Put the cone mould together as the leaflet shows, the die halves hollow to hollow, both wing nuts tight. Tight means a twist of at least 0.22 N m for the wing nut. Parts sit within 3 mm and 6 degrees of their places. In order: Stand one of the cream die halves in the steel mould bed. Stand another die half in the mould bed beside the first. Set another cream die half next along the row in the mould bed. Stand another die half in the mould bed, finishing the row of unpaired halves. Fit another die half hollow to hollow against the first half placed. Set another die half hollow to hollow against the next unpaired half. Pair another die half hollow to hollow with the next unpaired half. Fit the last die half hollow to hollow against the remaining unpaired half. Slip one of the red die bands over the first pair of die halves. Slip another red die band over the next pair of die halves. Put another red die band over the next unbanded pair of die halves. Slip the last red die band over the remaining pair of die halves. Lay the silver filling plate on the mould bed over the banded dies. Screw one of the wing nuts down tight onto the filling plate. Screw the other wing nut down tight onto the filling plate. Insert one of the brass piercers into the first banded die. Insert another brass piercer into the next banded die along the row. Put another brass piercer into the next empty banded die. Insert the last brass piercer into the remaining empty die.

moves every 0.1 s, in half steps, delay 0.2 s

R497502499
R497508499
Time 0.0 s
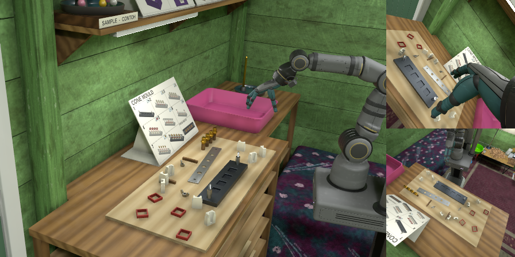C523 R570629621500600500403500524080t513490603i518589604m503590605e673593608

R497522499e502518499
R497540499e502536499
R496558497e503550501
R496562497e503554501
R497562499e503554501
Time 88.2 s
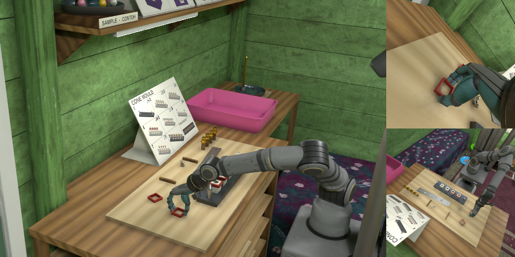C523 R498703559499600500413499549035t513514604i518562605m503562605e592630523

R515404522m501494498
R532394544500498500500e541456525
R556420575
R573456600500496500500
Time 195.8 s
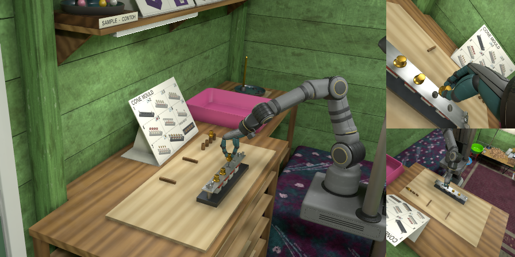C523 R544678619498600499410499544011t511526605i518548606m503551605e639613641

R496514497
R499516498
R498516496
R499516498
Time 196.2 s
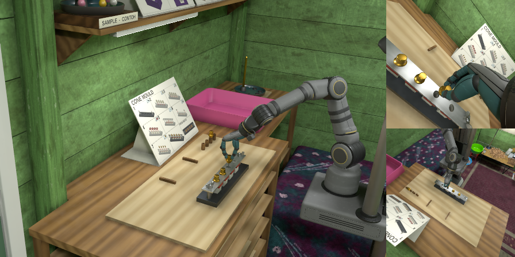C523 R543680619498600498410499544011t511526605i518548606m503551605e638614641

R497516499i499491497
R497516499
R499514498
R498514496
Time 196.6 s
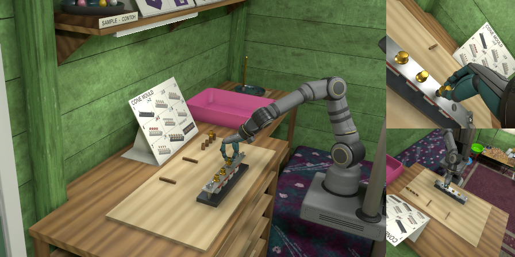C523 R543683619498600498410499544011t512526605i518548606m503551605e637614641

R498514496
R497516499
R497516499
R499516498
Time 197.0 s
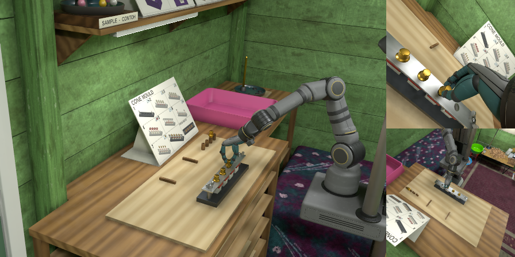C523 R544685619498600498410499544011t512526605i517548606m503551605e637614641

R499512498
R499508498
hold
hold
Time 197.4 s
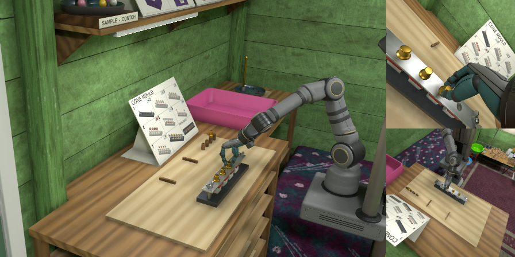C523 R544687619498600498410499544011t512526605i517548606m503551605e636614641

Rt501510497i500494498m500497499
R497502499t500503500i500498500m500499500
Rt500499500i500501500m500501500
Rt500499500i499501500m500502500
R497500499t500499500i499502500m500502500
R497496499t500498500i500503500m500503500
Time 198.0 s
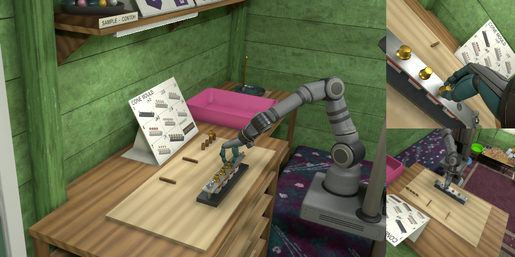C523 R544687619498600498410499544013t512524605i518549607m503551605e636614641

R499486498t500495499i500508499m500506500
R499478503t501499499i500505499m500501500
R495478527t501496499i500508499m500505500
R488482557t501495500i500508500m501507500
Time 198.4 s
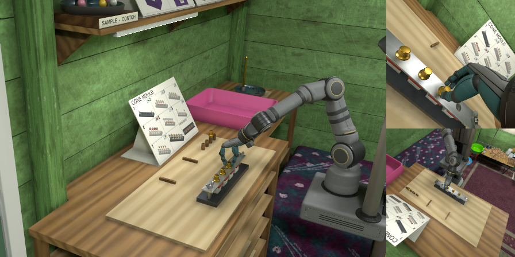C523 R544685619498600498410499544021t512521605i517554606m503556605e637614641

R484490595i500506500m501506500e517504534
R479496621t500497500e514510547
R478500637t500499500m500501500e509516556
R478502642e505522560
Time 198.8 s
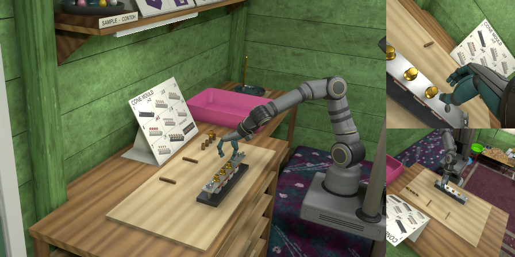C523 R542682630498600498410499544032t513517605i517562606m504562605e639615645

R478502642502500499500e502528564
R478502644e498534565
R477502645e494540565
R477502645e491546564
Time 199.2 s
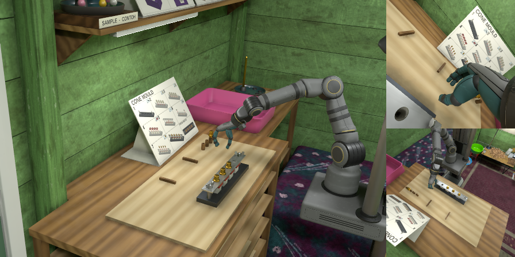C523 R539682652499600498410499544033t512516604i517562606m503562605e639618653

R478502642502500499500e487552560
R478502644e481560558
R478502642e474564552
R479506637503500501500e469566546
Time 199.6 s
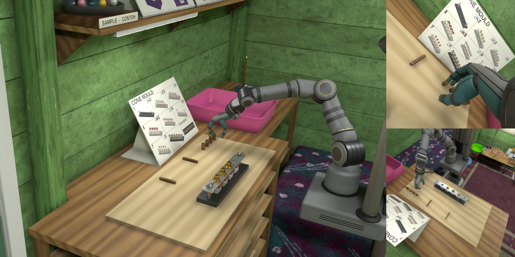C523 R535682677499600499410500544033t512516604i517562606m503562605e637625664

R485522607
R490536571
R493532537502500499500
hold
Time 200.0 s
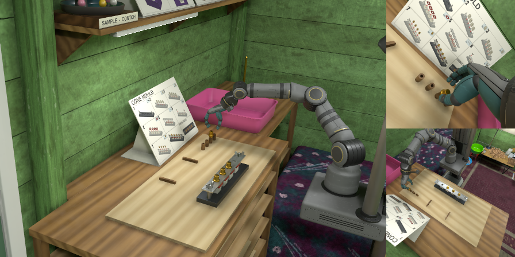C523 R531684702499600499410500544033t512516604i517562606m503562605e631638673

R498506501
hold
hold
hold
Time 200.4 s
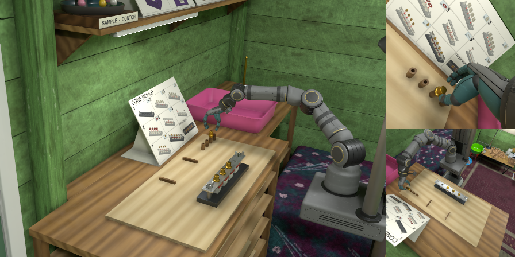C523 R531687706500600500410500544033t512516604i517562606m503562605e630640674

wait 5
R497514499t500506500i500494500m500495500
R497526499
R497532499i500494500m500495500
R497524499t500505500i500494500m500494500
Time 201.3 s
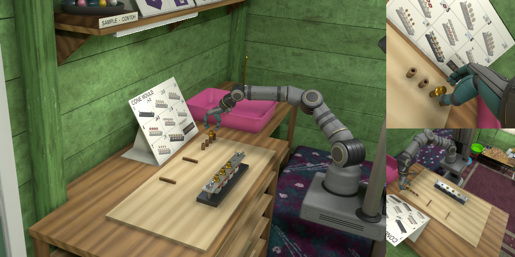C523 R531687706500600500410500544032t512517605i517561606m503561605e630640674

R500514500t500504500i500494500m500494500
Rt500504500i500494500m500494500
Rt500504500i500493500m500494500
R499502498t500499500i500498500m500494500
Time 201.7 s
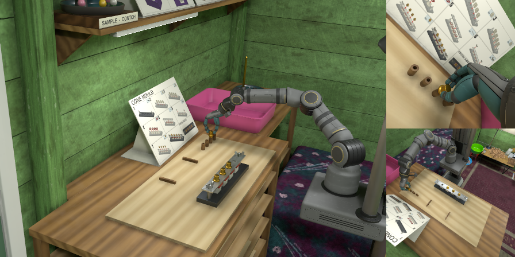C523 R530692706500600500410500544016t513524605i517553606m503553606e630641674

Rt500502499i500497499m500499499
Rt501508498i500495498m500499499
Rt501513496i500493497m500499498
R499496498t501510498i500495498
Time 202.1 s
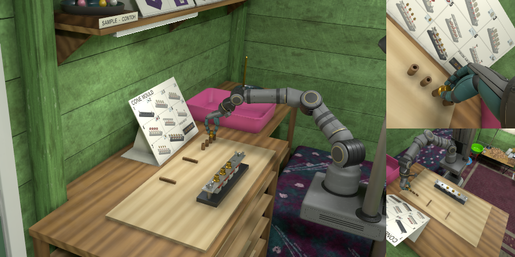C523 R530692706500600500410500544014t513523605i517550606m503549606e630641674

R499468498i500494498
R499436494t501509498m500497499
R505410473
R512404447t501510497i499493498e521458479
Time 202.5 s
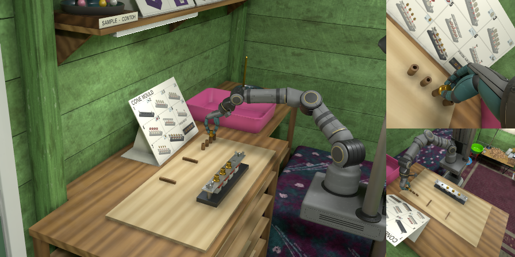C523 R530691706500600500410500544012t513525604i518550606m503550605e630640674

R523428409t501511497i499492498
R532462382i499492497m501496498
R538490362t501511497
R539500355
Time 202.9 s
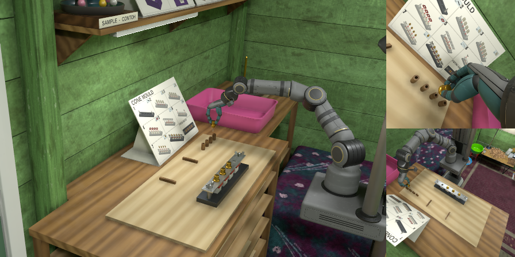C523 R532676698499600500410499544012t513526604i518550606m503550605e633633670

R539502355e544442443
R537502356
R538502357
R538502357
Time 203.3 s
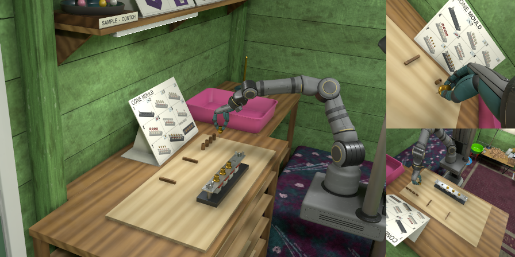C523 R539674674499600501410499544012t513525604i518549605m504550605e642621660

R538502357
R536504363e525470428
R527512387
R520522417
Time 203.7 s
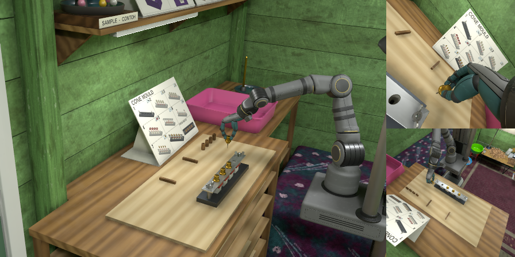C523 R546674650499600500410499544012t513525604i518549605m504550605e647613647

R510520453
hold
hold
hold
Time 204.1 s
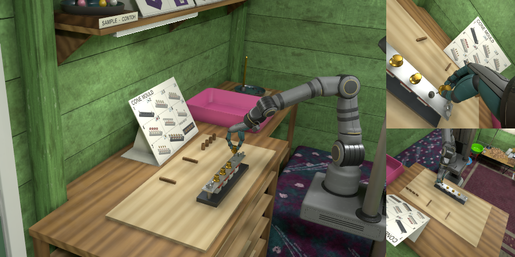C523 R550677633500600500410500544012t513525604i518549605m504550605e649610638

hold
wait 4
R495504498
hold
Rt502512496m500497499
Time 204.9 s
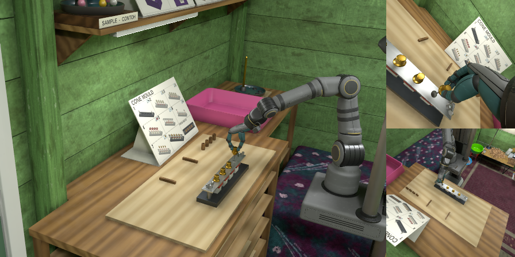C523 R550677633500600500410500544012t513525604i518549605m504550605e649610638

hold
hold
R496502497
R498504496
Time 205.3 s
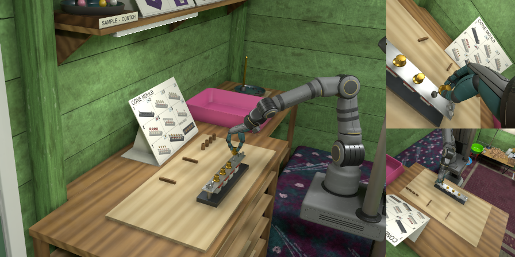C523 R550677633500600500410500544011t513526604i518550606m504550605e649610638

R498506496
R498508496
R496510497
R496512497
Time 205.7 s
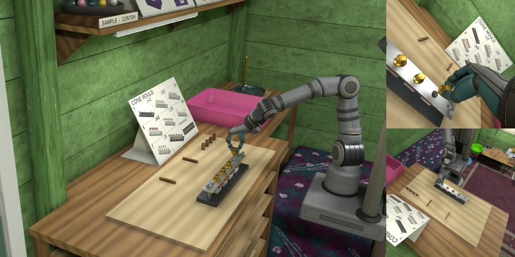C523 R550678633500600500410500544011t513526604i518550606m504550605e649610638

R496514497
R496516497
R497516499
R497516499
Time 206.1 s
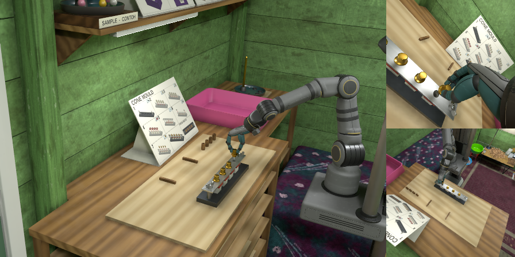C523 R550680633500600500410500544011t513526604i518550606m504550605e648610638

R497516499
R497516499
R498516496
R498516496
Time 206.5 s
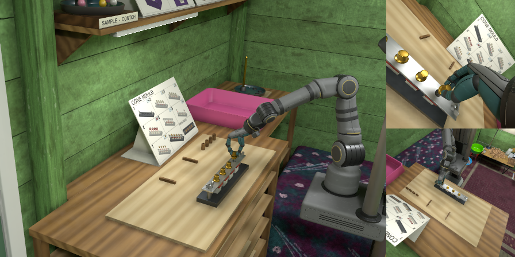C523 R550682633500600500410500544011t513526604i518550606m504550605e647610638

R496516497
R496516497
R497516499
R497516499
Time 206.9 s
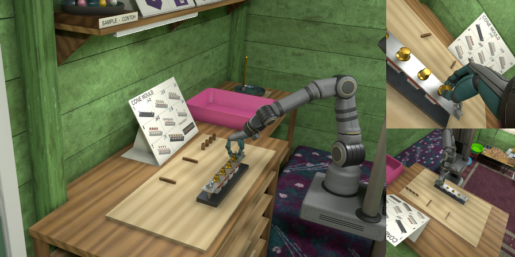C523 R550685633500600500410500544011t513526604i518550606m504550605e647611639

R497512499
hold
R496504497
hold
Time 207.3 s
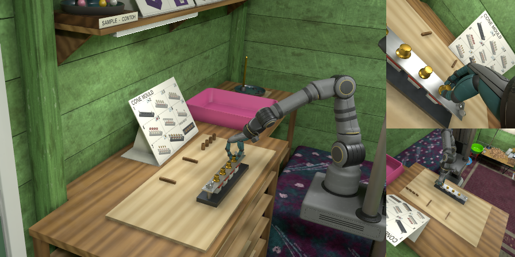C523 R550687633500600500410500544011t513526604i518550606m504550605e646611639

hold
Rt502511497
Rt501505499i500496499m500498500
R497500499t500499500i500501500m500501500
hold
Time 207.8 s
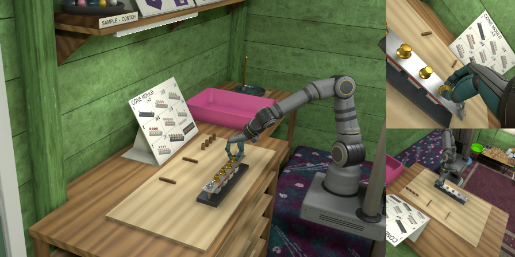C523 R550687633500600500410500544012t513526604i518549605m504550605e645611640

Rt500499500i500502500m500502500
R498500496t500499500i500502500m500503500
R498496496t500497500i500503500m500504500
R497488499t500493500i500509500m500508500
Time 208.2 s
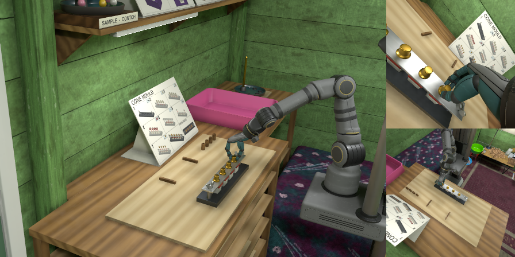C523 R550687633500600500410500544015t513523604i518551606m504551605e646611639

R497474499t500495500
R499452498t500498500
R500430496i500501500e529494491
R511410490t500495500i500505500m500506500e535498517
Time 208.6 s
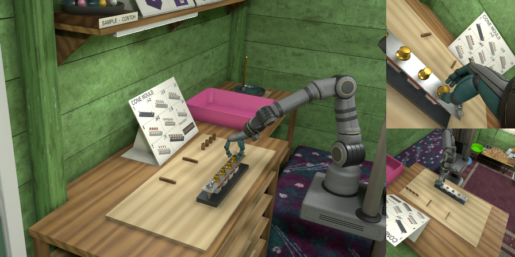C523 R550684633500600500410500544028t513518604i518559606m504559605e647610638

R522396485t500489500i500511500m500511500e537504544
R532400483t500485500i500515500m500515500e537508553
R533416482e532508547
R524448486e522508532
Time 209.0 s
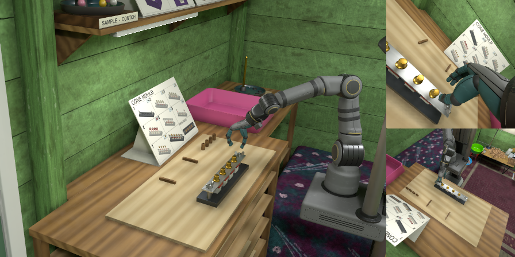C523 R552670632500600500410500544037t513514605i518564606m504565605e652610640

R512476492500500500500e512504516
hold
hold
hold
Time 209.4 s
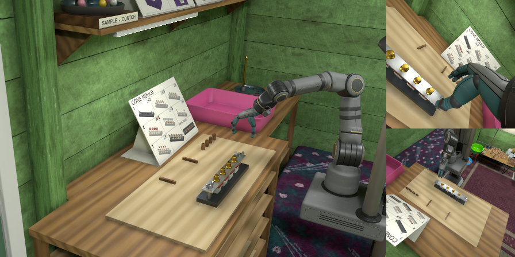C523 R557659629499600500410499544060t513503605i518575606m504576605e656611645

hold
hold
hold
hold
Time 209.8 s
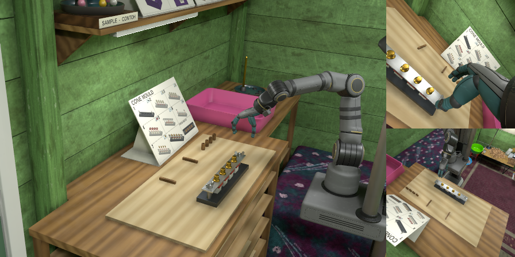C523 R557659629499600500410500544060t513503604i518575606m504576605e656611645

hold
hold
hold
hold
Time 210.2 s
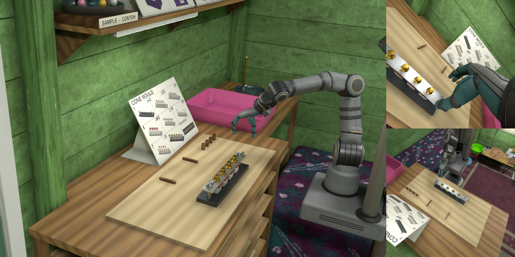C523 R557659629499600500410500544060t513503604i518575606m504576605e656611645

done
